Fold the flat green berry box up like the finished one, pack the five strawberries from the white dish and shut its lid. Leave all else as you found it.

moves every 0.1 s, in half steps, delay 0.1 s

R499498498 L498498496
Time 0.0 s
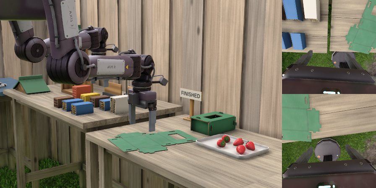C511 R501595581500600500557500418110e453533504 L454574681500600500556500417110e398529611

B503501503
B511503510
B521506520
R504502503 L505502504 B531509529
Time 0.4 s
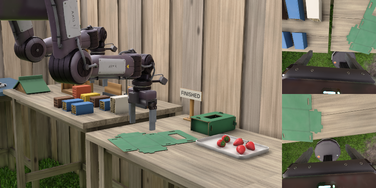C511 R502595587500600500559500419110e457533510 L451573685500600500559500419110e399529615

B538512536
B543514540
B544514542
B543514541
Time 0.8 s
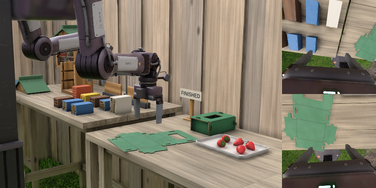C511 R507595615500600500568500427110e471533532 L445574707499600500568500427110e400529629

B539512537
B533510532
B525508524
B516505515
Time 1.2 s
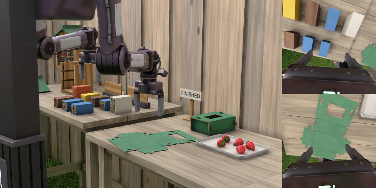C511 R507595638500600500575500434110e480533550 L437574723500600500575500434110e400529641

hold
hold
hold
hold
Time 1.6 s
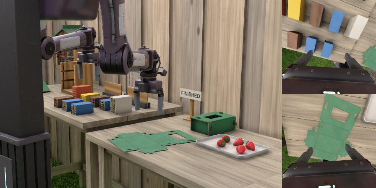C511 R507595639500600500576500435110e480533552 L436573723500600500576500434110e400529642

hold
hold
hold
hold
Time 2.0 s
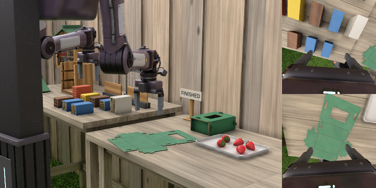C511 R508595640500600500576500435110e481533553 L436574724500600500576500434110e400529642

hold
hold
E497499
E479495
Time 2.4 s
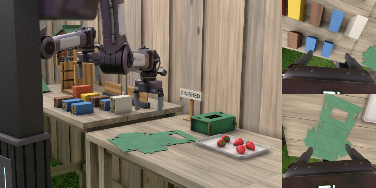C511 R507595639500600500576500435110e481533553 L436574724500600500576500435110e400529642

E448487
E415479
E392473
E386472
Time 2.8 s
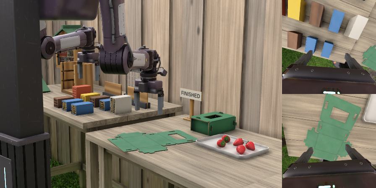C511 R507595640500600500576500435110e481533553 L436574724500600500576500434110e400529642

E400475
E430483
hold
hold
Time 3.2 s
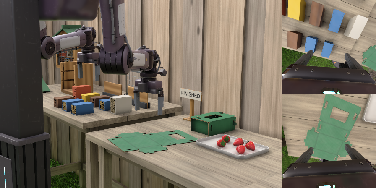C511 R507595639500600500576500435110e481533553 L436574724500600500576500435110e400529642

hold
hold
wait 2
R501498496500500500460 L502498494500500500460
R503496490500504500460 L516500479500504500460
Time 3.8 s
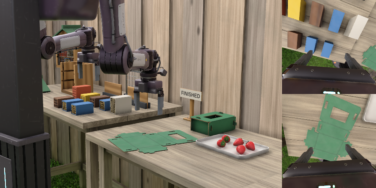C511 R507595639500600500576500435110e481533553 L436574724500600500576500435110e400529642

R506492479502508501460 L533504460500508500460
R507488470502510501460 L549506442498510499500
R509486464502512501470 L559506429498512499460e502506481
R511486463502512501500 L563508424498512499468e501504486
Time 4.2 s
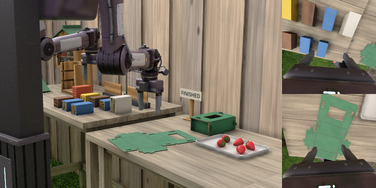C511 R509593635499600500572501430070e479533548 L444575714500600499571499430083e400530637

R509488464502514501500 L563508427498514499500e507504485
R508486466502514501500 L563510427498514499500e509502484
R509486464500514500500 L563510427498514499500e511502488
R509486464500514500500 L563508427500512497500e516500489
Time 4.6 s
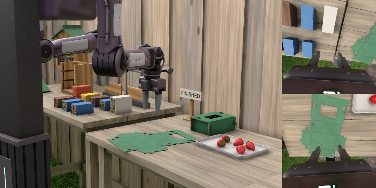C511 R511590627499600502564502423059e476534542 L458578698501600498564498423058e400531634

R511486463502512501500 L564508426500512497500e520500490
R511486463503512500500 L563510424498514499500
R508486463502514501500 L561508426498514499500
R508486466502514501500 L562508429498514499500
